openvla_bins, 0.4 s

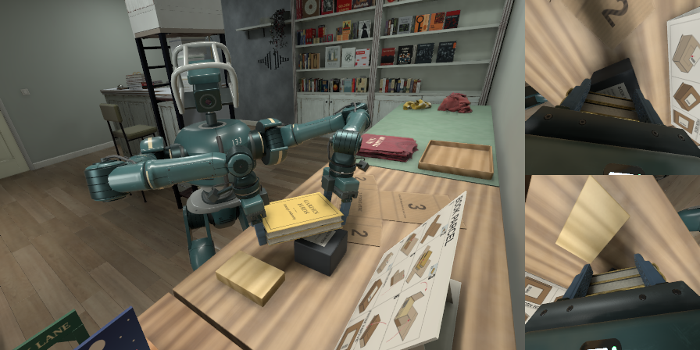R -12 149 692, 20 87 45, -27 -39 88, 75. L 204 108 741, -5 92 38, 27 38 -88, 75. Base. Camera 546, -8 -91 -42

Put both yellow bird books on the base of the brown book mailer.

169 126 129 125 75 102 174 150 110 168 125 75 102 174 128 128 128
